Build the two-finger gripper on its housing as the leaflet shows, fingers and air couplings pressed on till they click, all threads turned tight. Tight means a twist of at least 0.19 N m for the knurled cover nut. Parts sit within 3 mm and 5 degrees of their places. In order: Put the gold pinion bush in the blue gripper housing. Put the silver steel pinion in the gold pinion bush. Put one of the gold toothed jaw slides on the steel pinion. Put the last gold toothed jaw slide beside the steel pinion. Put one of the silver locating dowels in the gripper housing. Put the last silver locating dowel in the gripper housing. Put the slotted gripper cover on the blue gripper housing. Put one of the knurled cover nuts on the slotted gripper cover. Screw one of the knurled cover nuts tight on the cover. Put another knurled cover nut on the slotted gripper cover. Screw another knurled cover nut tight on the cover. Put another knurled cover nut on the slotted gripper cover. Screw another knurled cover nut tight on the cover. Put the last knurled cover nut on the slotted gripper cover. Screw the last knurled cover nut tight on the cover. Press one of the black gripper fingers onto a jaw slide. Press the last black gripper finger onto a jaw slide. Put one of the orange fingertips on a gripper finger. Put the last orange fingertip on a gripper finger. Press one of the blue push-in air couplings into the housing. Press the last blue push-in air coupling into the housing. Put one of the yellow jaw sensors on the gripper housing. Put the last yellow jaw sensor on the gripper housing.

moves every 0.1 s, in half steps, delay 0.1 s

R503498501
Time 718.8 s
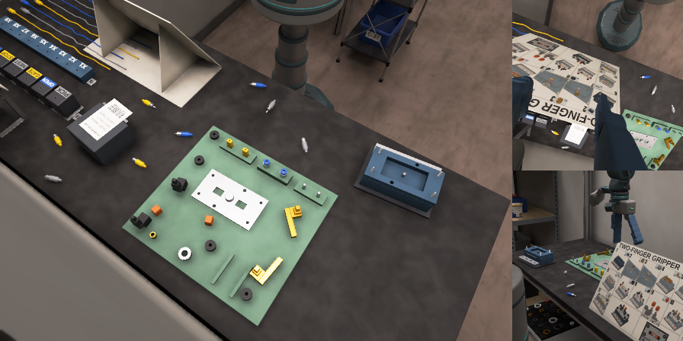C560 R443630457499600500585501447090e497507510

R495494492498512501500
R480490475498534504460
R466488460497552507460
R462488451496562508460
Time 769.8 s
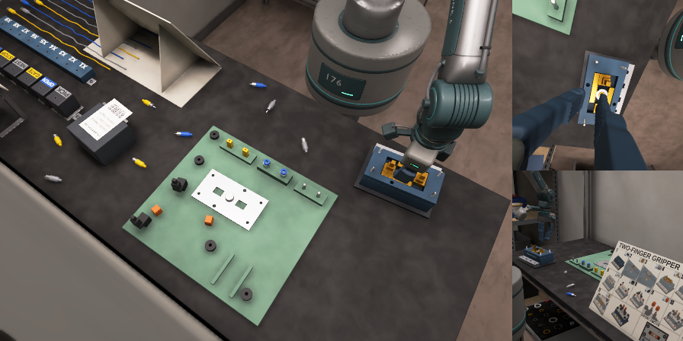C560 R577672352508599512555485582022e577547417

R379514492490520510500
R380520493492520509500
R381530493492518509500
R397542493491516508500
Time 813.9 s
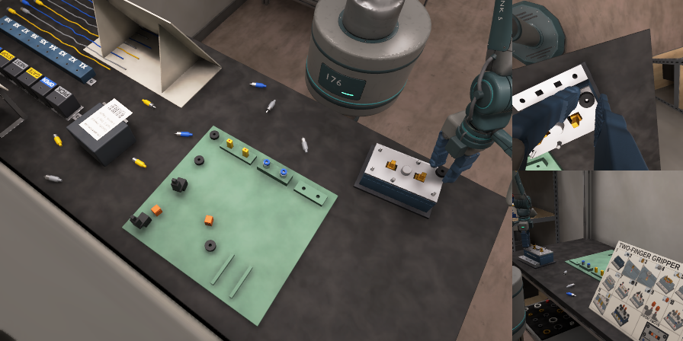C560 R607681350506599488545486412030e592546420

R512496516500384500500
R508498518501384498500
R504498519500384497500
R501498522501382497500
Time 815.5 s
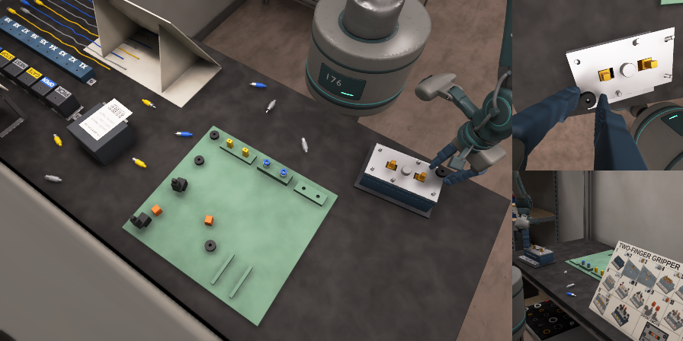C560 R603682357492599511439486578030e594550415

R491504489499384502500
R494502489498398501470
R499498494498438501500
R502498499
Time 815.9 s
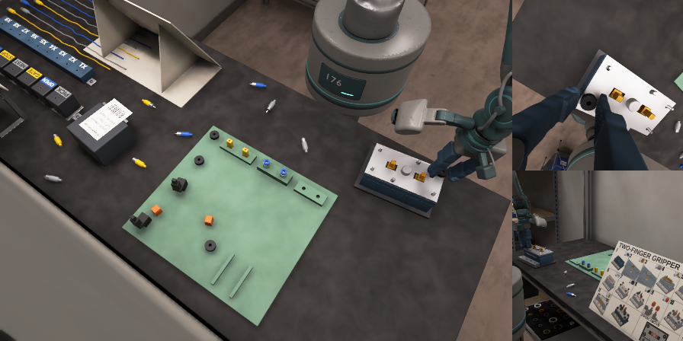C560 R601684354486599502402486515030e595550415

hold
hold
hold
hold
R501498508500546498500
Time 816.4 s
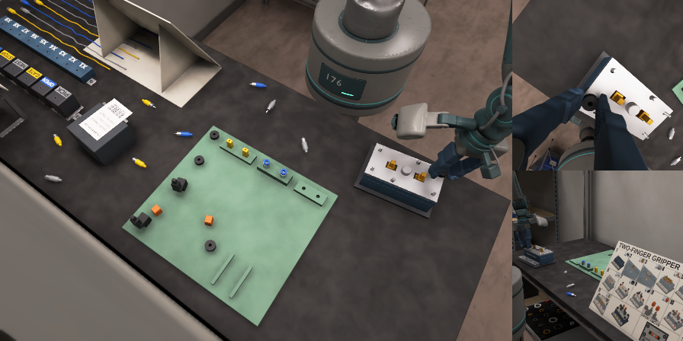C560 R602684354486599501402486512023e596550416

R504498513500592498500
R506498515500618500500
R509498513500618500500
R510498512502618499500
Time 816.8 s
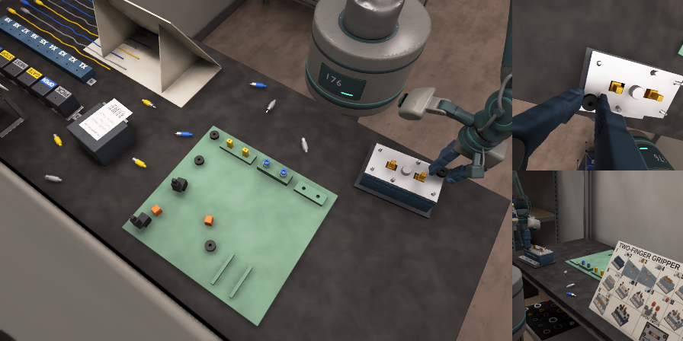C560 R602684356489599508421486559023e595550414

R513498510501616498500
R513496506503616499500
R514496503502618500500
R514498501500618500500
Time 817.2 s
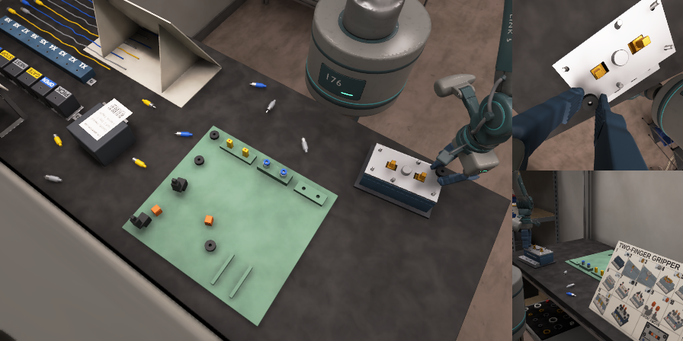C560 R605684357498599513490487599023e593551413

R514498498500618500500
R511498496499616498500
R510496493499616498500
R508496491500618500500
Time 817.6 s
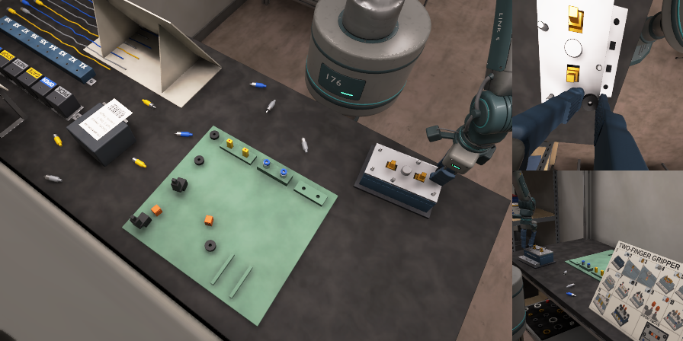C560 R607684356509599510567487573023e591550414

R506496490501618498500
R503496491499618497500
R499496490498618500500
R497496490498616500500
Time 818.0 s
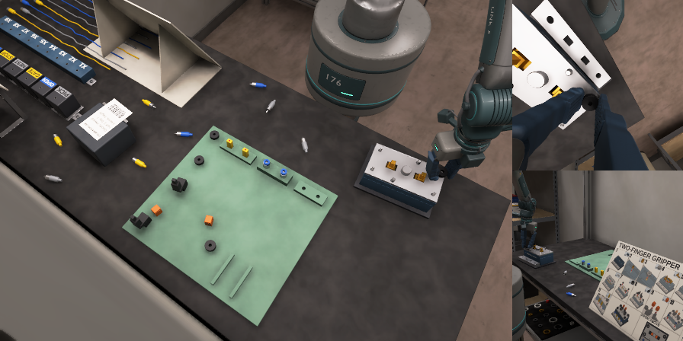C560 R608684354514599500599486499023e590549416

R495496491500616500500
R494496492500614500500
R491496495500610500500
R490496497499606502500
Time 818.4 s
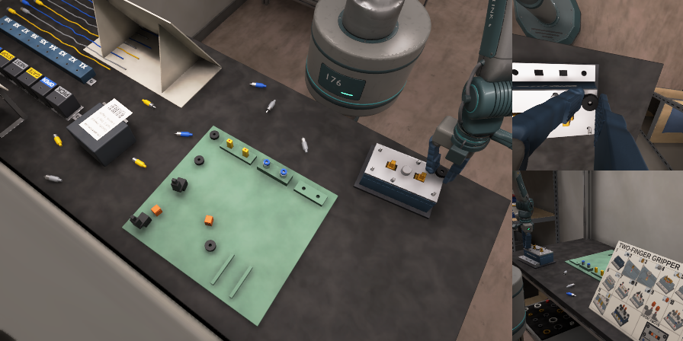C560 R607684351509599490566487426023e591547418

R489496499499606502500
R489496501499606502500
R490496503500606500500
R488496505500608500500
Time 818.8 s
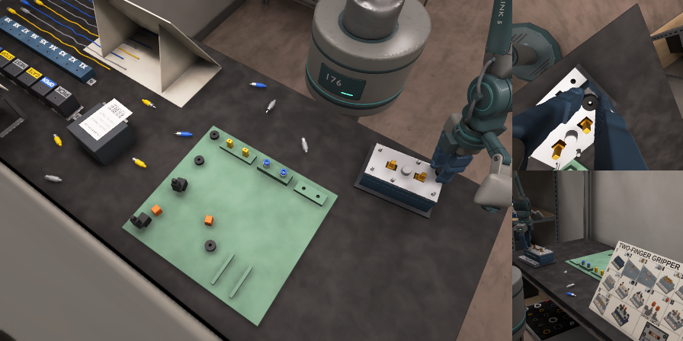C560 R605684350499599486497486401023e593547419

R490496507500612500500
R491496509499596503510
R495496507498554501506
hold
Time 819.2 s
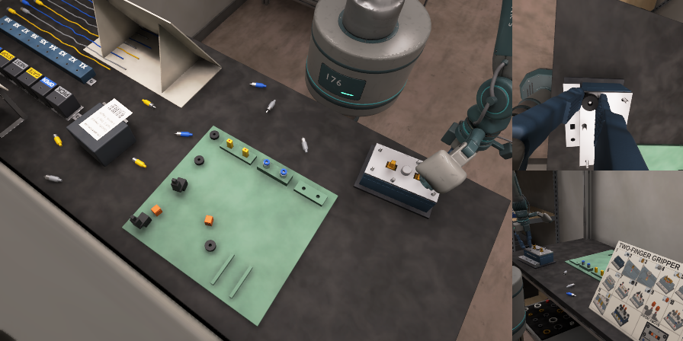C560 R603684351490599490430486430023e595548418

hold
R503494500502476501500
R505490494502434501500
R509486489500398500500
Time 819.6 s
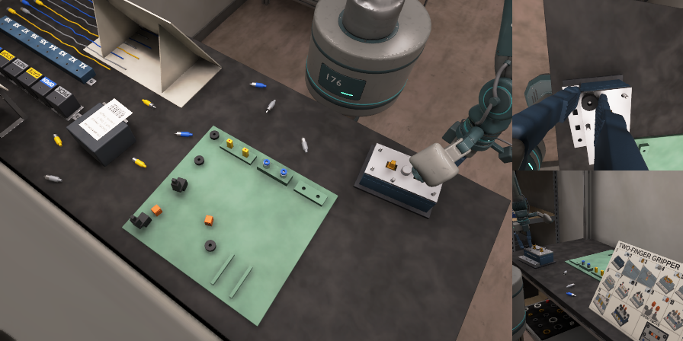C560 R602684351490599490428486432029e595548418

R512486492499386498500
R514488497499386498500
R515492501499388498500
R517496504500388498500
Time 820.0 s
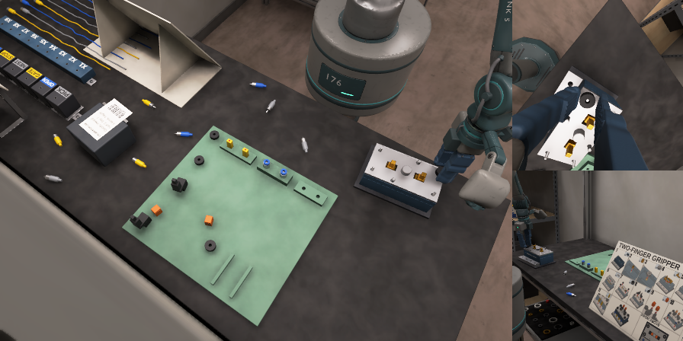C560 R605682349499599486494486401029e593546420

R515498509498388498500
R513498512499386498500
R512496515499384497500
R510496516500382500500
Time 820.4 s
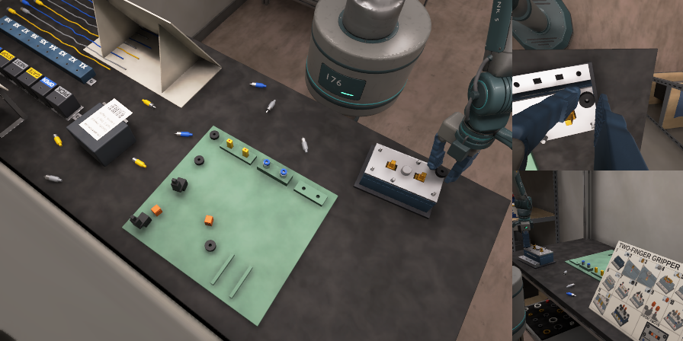C560 R608682351509599489567486427029e591546419

R506498521500382500500
R502498521502382499500
R497496521501382498500
R495498518500382498500
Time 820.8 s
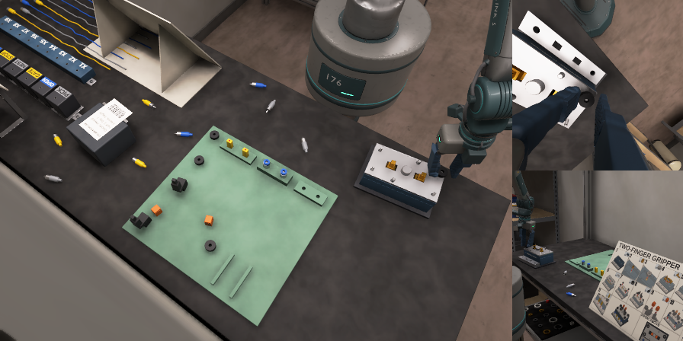C560 R610681354513599500599487500029e591547418

R491500519500382500500
R489498517500382500500
R486498515500382500500
R483498511501382501500
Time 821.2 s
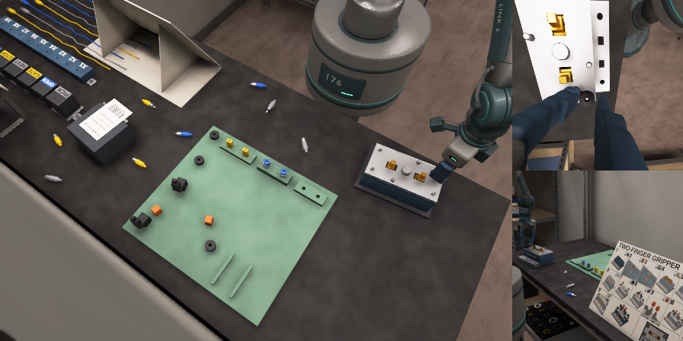C560 R608681357509599509566487574029e591549416

R481496507501384502500
R482498503501384502500
R482502499500382500500
R482504497500382500500
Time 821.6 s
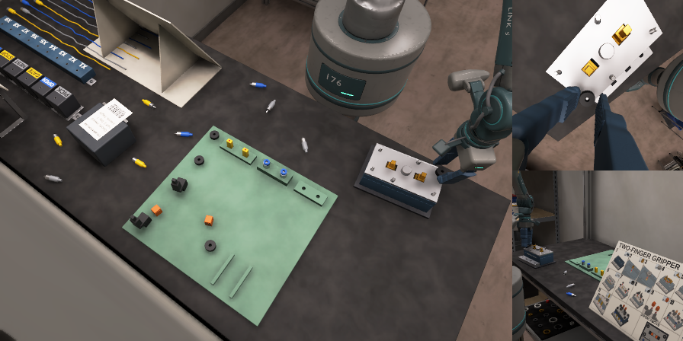C560 R605681358499599513489487599029e593550415

R485506494499382502500
R488506489499384502500
R492504488499384502500
R494502487497394500470
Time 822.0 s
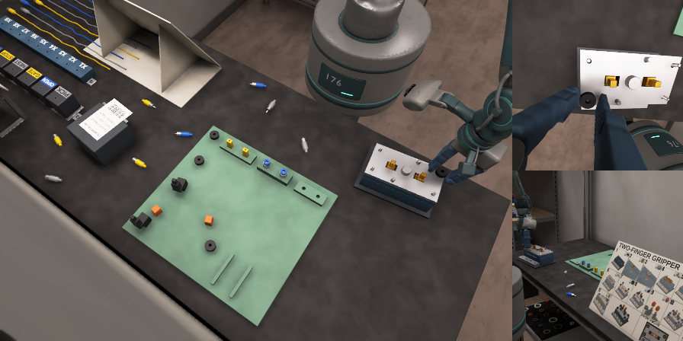C560 R602683356489599508419486558029e595550415

R499498494498434501500
R502498499498474501500
hold
hold
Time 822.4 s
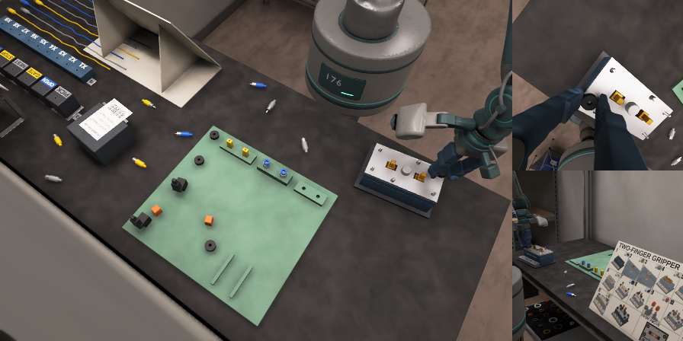C560 R602684354486599501402486511024e596550416

hold
hold
R501498508500548500500
R502498514502594500500
R506498515502618499500
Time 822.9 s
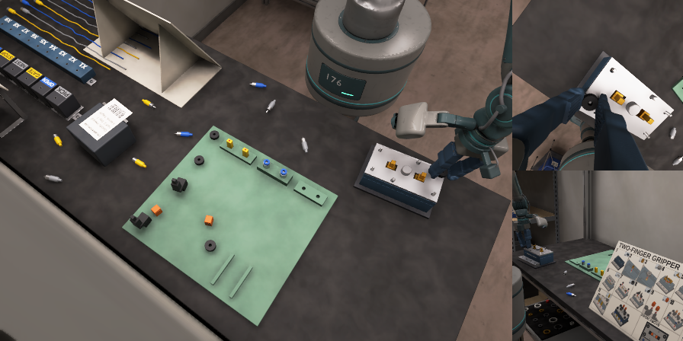C560 R602684354486599502403486522023e596550416

R507498514500618500500
R510498512500618500500
R513498510500618500500
R514496507501618498500
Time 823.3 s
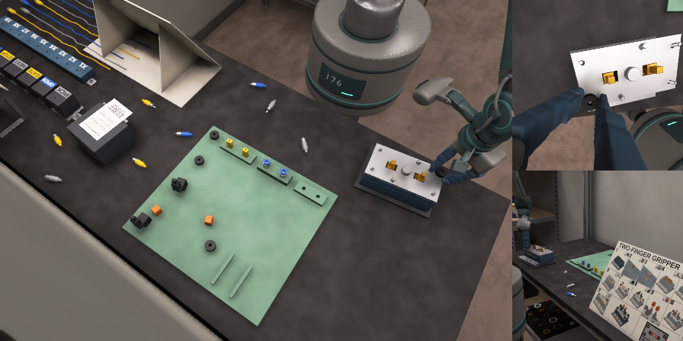C560 R603684357493599511452487586023e594551414

R513496505500616498500
R514496503502616498500
R514496500502618500500
R512496497502618499500
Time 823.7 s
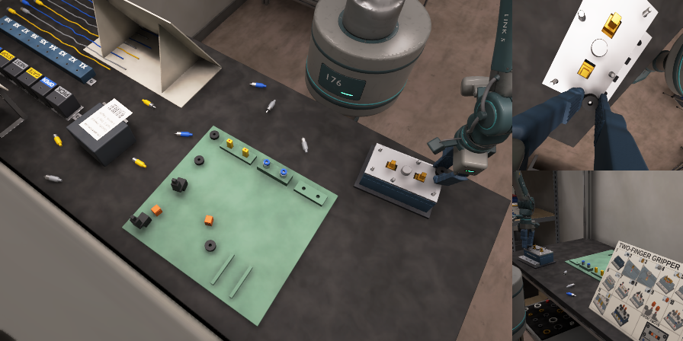C560 R606684357504599513531487594023e592551413

R510496493500618500500
R508496491499618499500
R506496490498618499500
R503496491500616500500
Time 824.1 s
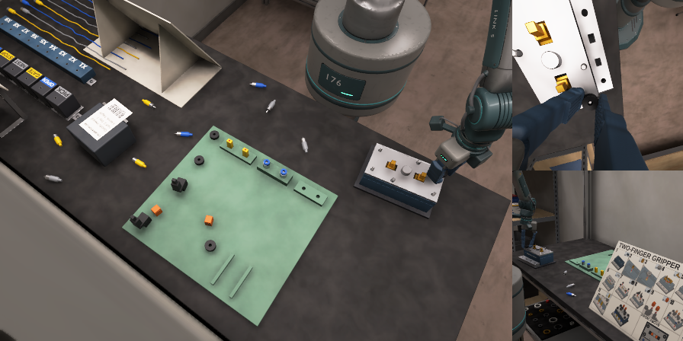C560 R608684355512599506591487539023e591549415

R499496490500616500500
R497496490498618500500
R495496491498618501500
R494496492498614501500
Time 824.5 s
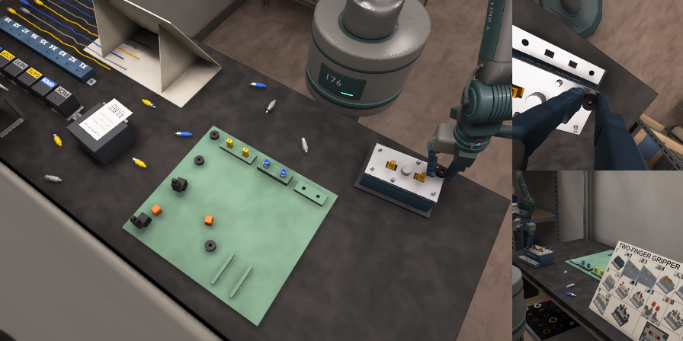C560 R608684352512599495590487459023e590548417

R491496495499608498500
R490496497498606499500
R489496499500606500500
R489496501499606502500
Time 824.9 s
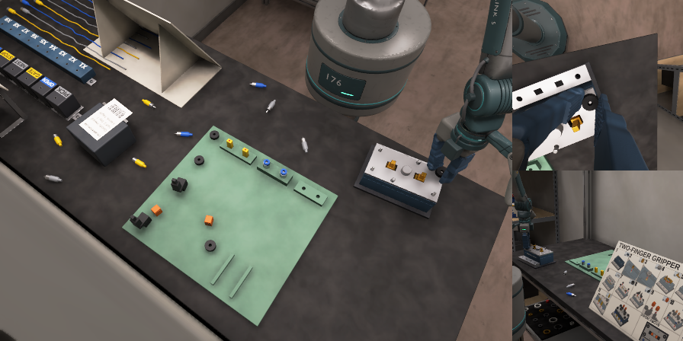C560 R606684351505599487534486407023e592547419

R488496503500606502500
R488496505498610502500
R488496508498614501500
R491496509500594500510
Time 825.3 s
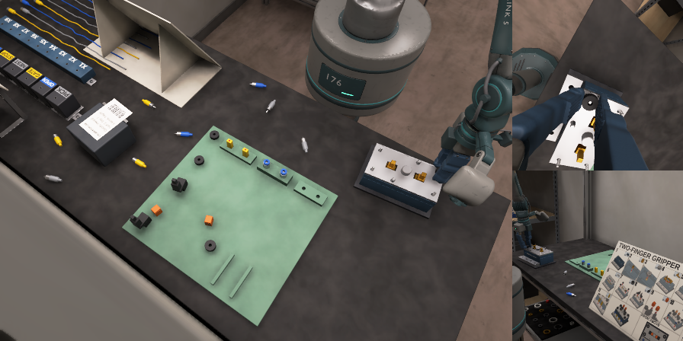C560 R604684351494599488460486409023e594547419

R495496507500552500507
hold
hold
hold
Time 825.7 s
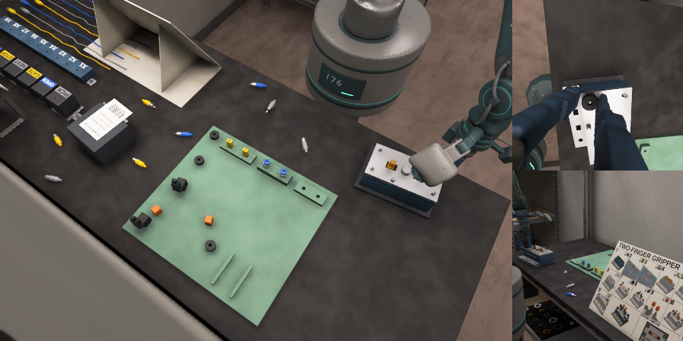C560 R602684351490599491425486435032e595548418

hold
R501494498499478502500
R505490494500436500500
R508486491500400500500
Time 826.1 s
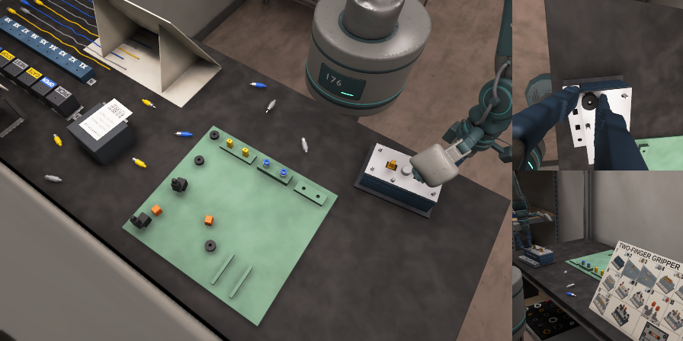C560 R602683351490599490429486431030e595548418

R510486494499386498500
R514490497499386498500
R517492501499388498500
R517496504498388498500
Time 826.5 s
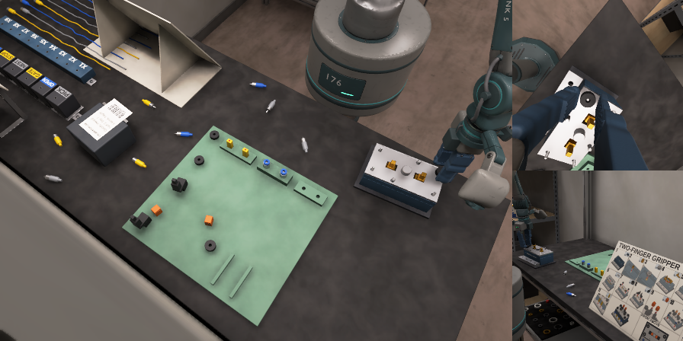C560 R605682350499599486494486401030e593546420

R515496507498388498500
R513498512498386499500
R512498515500384500500
R510498519501382498500
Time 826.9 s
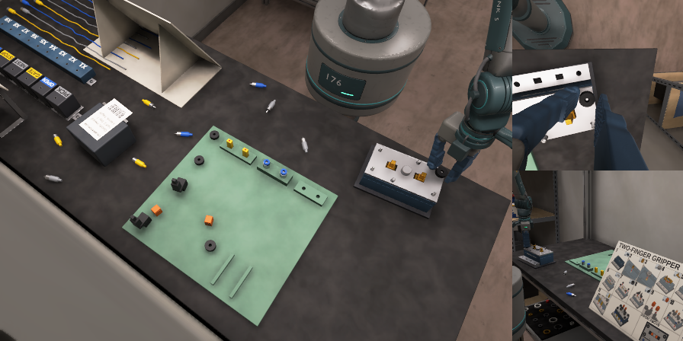C560 R608681350509599489567486427030e591546419

R507496518500382497500
R501496520501382497500
R497496521500382500500
R495498520500382500500
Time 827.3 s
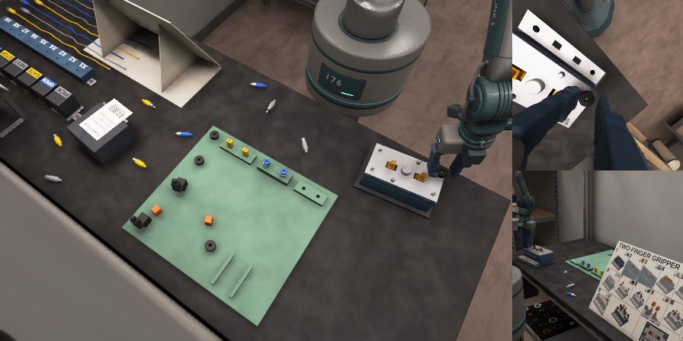C560 R610681354514599500599486501030e590547418

R493498521500382500500
R487498516502382501500
R484498513502382501500
R483498511500384500500
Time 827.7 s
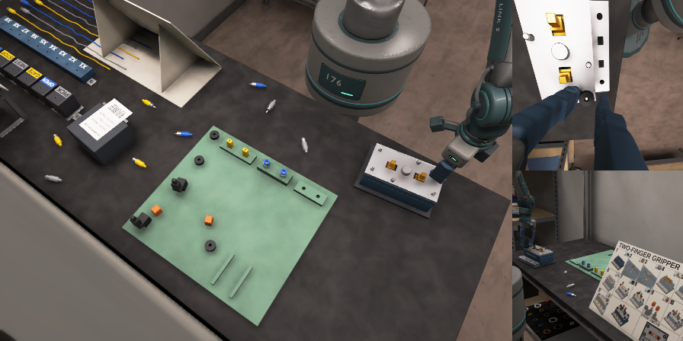C560 R608681357509599510566487574030e591549416

R483498506500384500500
R482498505500382500500
R482500499500382502500
R482504497500384502500
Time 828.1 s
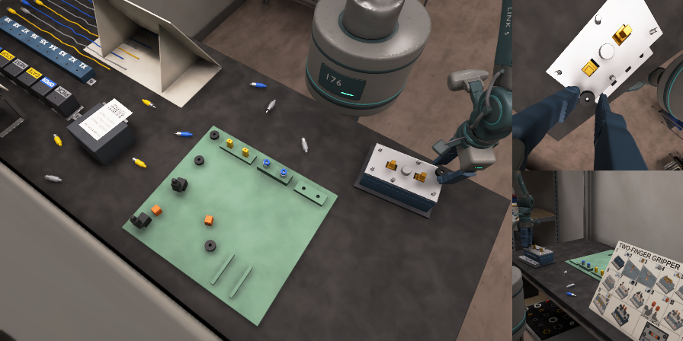C560 R605681358499599513489487598030e593550415

R485506494499384502500
R488506489499382502500
R492504488499382502500
R496502488498394501470
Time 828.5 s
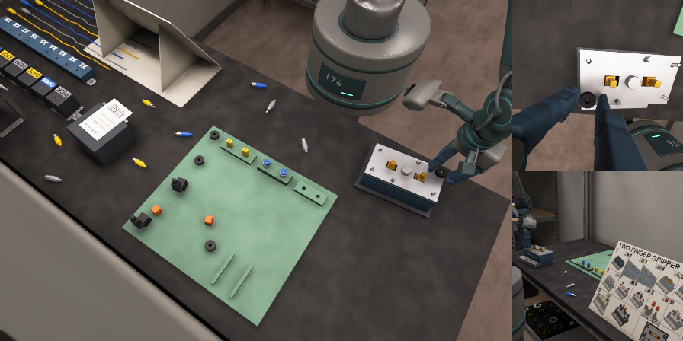C560 R602683356489599508419486558030e595550415

R499500494498434501500
R502498499
R498496502500498500500
hold
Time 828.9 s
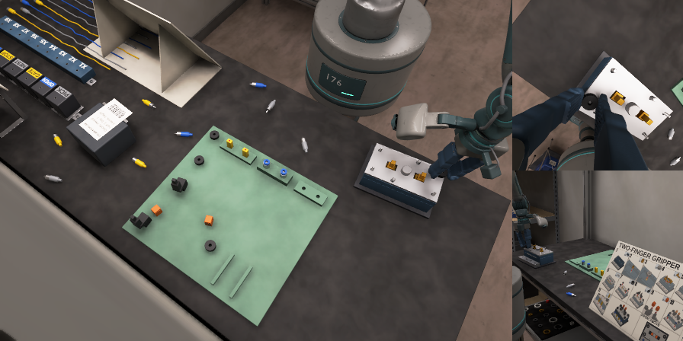C560 R602684354486599501402486511024e596550416

hold
hold
hold
R501496508500548500500
R502496514500594500500
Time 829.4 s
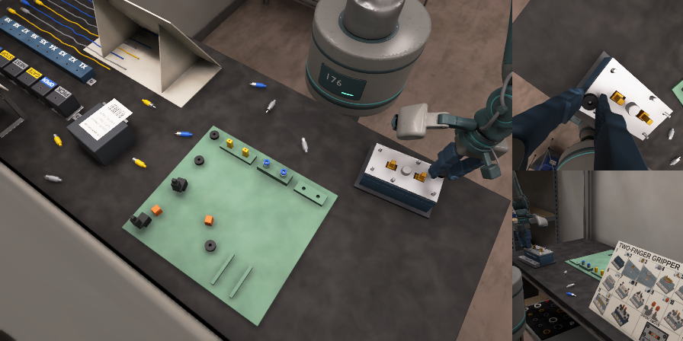C560 R602684354486599502402486513023e596550416

R506496515500618500500
R507496514500618500500
R510496512500618500500
R513496510500618500500
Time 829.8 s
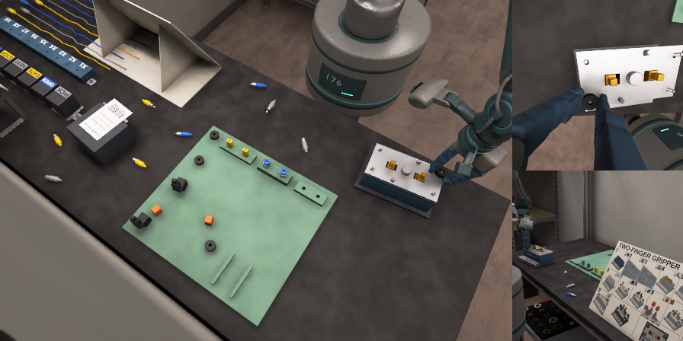C560 R603684356492599511443486581023e595551414

R513496506500618500500
R513496505500618500500
R514496503500618498500
R512496500500618498500
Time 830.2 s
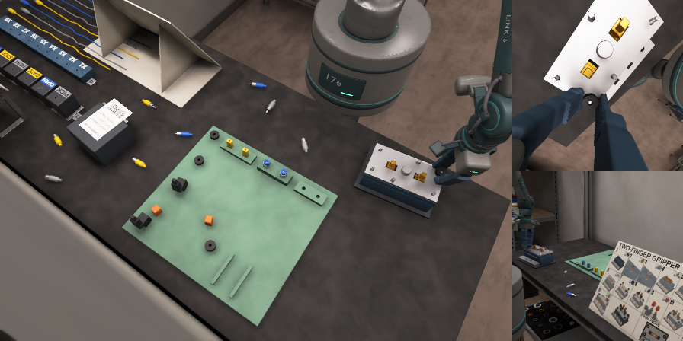C560 R606684357502599513522487597023e593551413

R512496497500616500500
R510496493500616500500
R508496491500618500500
R505496492498618499500
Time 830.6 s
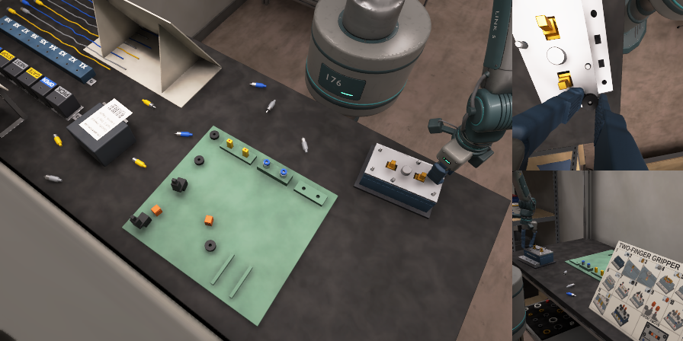C560 R608684355511599507586487549023e591550414

R503496491498618499500
R499496490498618500500
R497496490500618500500
R493496491500618500500
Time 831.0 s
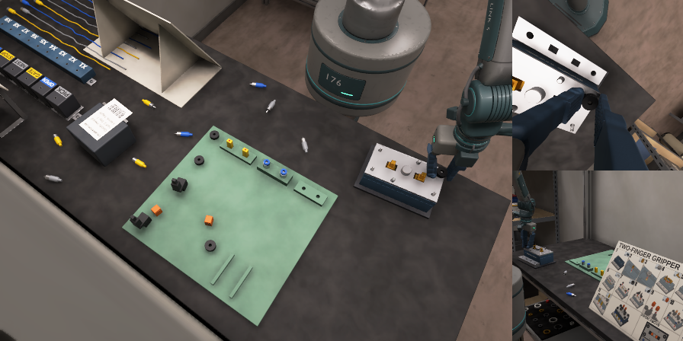C560 R608684353513599496594486468023e590548417

R492496493500614500500
R491496495498610501500
R490496497499606502500
R489496499500606500500
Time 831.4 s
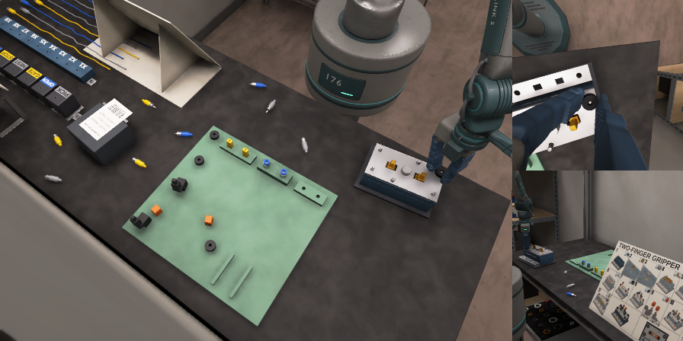C560 R606684351506599488542486411023e591547419

R489496501500606500500
R488496503500608500500
R489496507500610502500
R488496510501612502500
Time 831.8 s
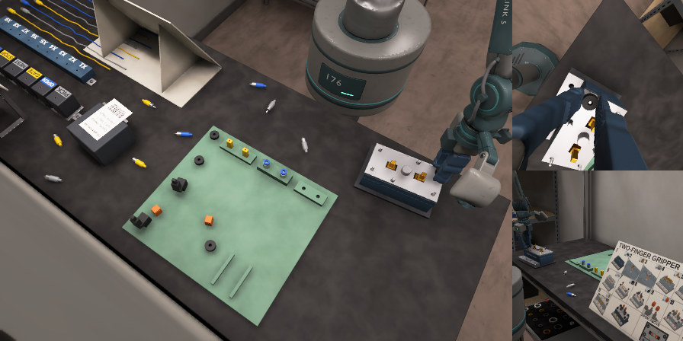C560 R604684351496599487469486406023e593547419

R491496509501594502510
R495496507500552500506
R499496504500516500500
hold
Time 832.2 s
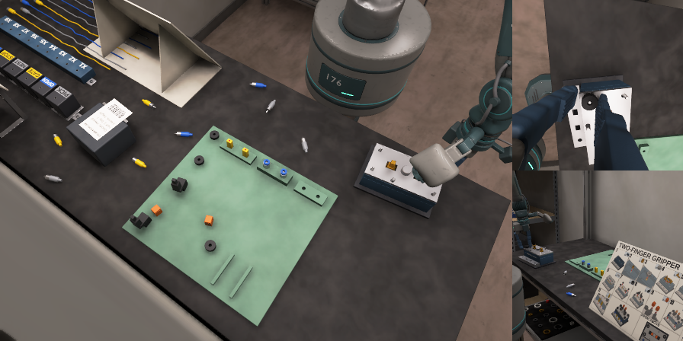C560 R602684351490599491425486435033e595548418

R502494501500478500500
R505490494500434500500
R509486489500398500500
R512486492500386500500
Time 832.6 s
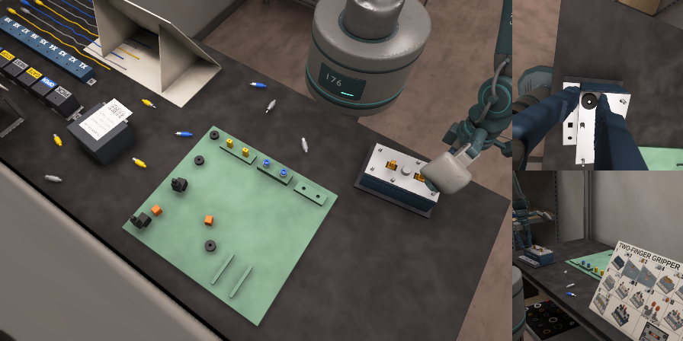C560 R603683350492599488447486416029e594547419

R514488497499388498500
R515492501497388499500
R517496504498388498500
R515498509498388498500
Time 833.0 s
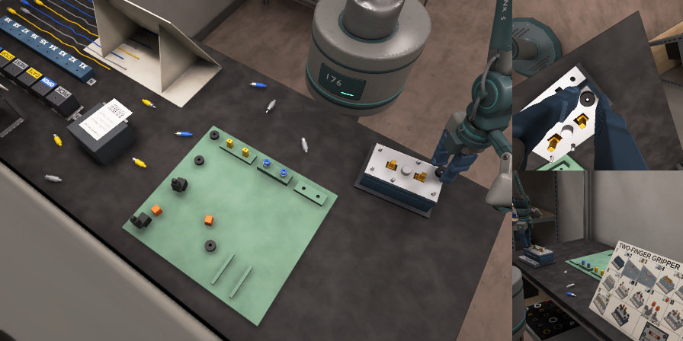C560 R606681350502599486524486404029e592546420

R513498512501386498500
R510496514501384498500
R510496516501382498500
R506496521499382498500
